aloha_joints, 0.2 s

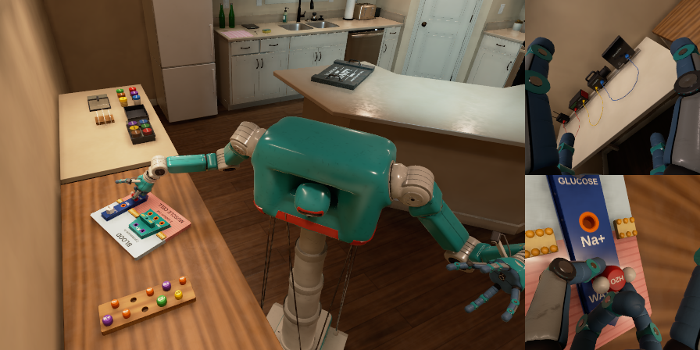R joints -32 32 49 92 31 -57 114, 98 -805 919, 25 -58 -78, -92 -38 -1, 22, tips 0 -18 123, 94 0 110, 0 17 124, 17 0 79. L joints -14 37 61 123 -63 82 -129, 289 462 1253, 75 -65 -14, -66 -75 -3, 126, tips 0 73 123, 73 0 123, 0 -73 123, -73 0 123. Torso joints 585. Base. Camera 962 237 1904, -74 -35 -57, -45 89 3
[-0.238, 0.648, 1.073, 2.149, -1.105, 1.439, -2.243, 1.00, 0.000, 0.073, 0.123, 0.073, 0.000, 0.123, 0.000, -0.073, 0.123, -0.073, 0.000, 0.123, -0.567, 0.555, 0.860, 1.613, 0.534, -0.996, 1.995, 0.17, 0.000, -0.018, 0.123, 0.094, 0.000, 0.110, 0.000, 0.017, 0.124, 0.017, 0.000, 0.079, 0.585, 0.000, 0.000, 0.000]

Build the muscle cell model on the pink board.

[-0.238, 0.648, 1.073, 2.149, -1.105, 1.439, -2.243, 1.00, 0.000, 0.073, 0.123, 0.073, 0.000, 0.123, 0.000, -0.073, 0.123, -0.073, 0.000, 0.123, -0.560, 0.549, 0.854, 1.598, 0.528, -0.982, 1.989, 0.05, 0.000, -0.015, 0.122, 0.094, 0.000, 0.110, 0.000, 0.010, 0.121, 0.017, 0.000, 0.080, 0.585, 0.000, 0.000, 0.000]
